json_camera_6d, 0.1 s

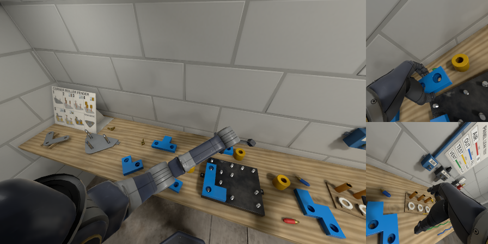R 650 283 409, 31 60 74, 68 -68 27, 96, tips 15 -12 123, 21 106 124, 4 106 125, -13 107 122, -28 104 102. L 219 142 687, 2 75 66, -24 65 -72, 47, tips 15 -15 124, 24 -78 126, 6 -78 125, -10 -43 56, -22 -42 51. Base. Head 17 42. Camera 686, 0 -75 -67
{"right": {"position": [0.650, 0.283, 0.409], "rotation": [-0.668, -0.418, 0.615, 0.678, -0.682, 0.274], "gripper": 0.096, "thumb": [0.015, -0.012, 0.123], "index": [0.021, 0.106, 0.124], "middle": [0.004, 0.106, 0.125], "ring": [-0.013, 0.107, 0.122], "little": [-0.028, 0.104, 0.102]}, "left": {"position": [0.219, 0.142, 0.687], "rotation": [0.969, 0.151, -0.193, -0.245, 0.647, -0.722], "gripper": 0.047, "thumb": [0.015, -0.015, 0.124], "index": [0.024, -0.078, 0.126], "middle": [0.006, -0.078, 0.125], "ring": [-0.010, -0.043, 0.056], "little": [-0.022, -0.042, 0.051]}, "base": [0.000, 0.000, 0.000], "head": [0.289, 0.728]}

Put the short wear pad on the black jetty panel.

{"right": {"position": [0.650, 0.283, 0.409], "rotation": [-0.669, -0.418, 0.615, 0.678, -0.681, 0.275], "gripper": 0.096, "thumb": [0.015, -0.012, 0.123], "index": [0.021, 0.106, 0.124], "middle": [0.004, 0.106, 0.125], "ring": [-0.013, 0.107, 0.122], "little": [-0.028, 0.104, 0.102]}, "left": {"position": [0.253, 0.164, 0.665], "rotation": [0.965, 0.163, -0.205, -0.262, 0.644, -0.719], "gripper": 0.032, "thumb": [0.016, -0.039, 0.119], "index": [0.023, -0.065, 0.124], "middle": [0.006, -0.066, 0.122], "ring": [-0.010, -0.043, 0.056], "little": [-0.022, -0.041, 0.051]}, "base": [0.000, 0.000, 0.000], "head": [0.289, 0.728]}
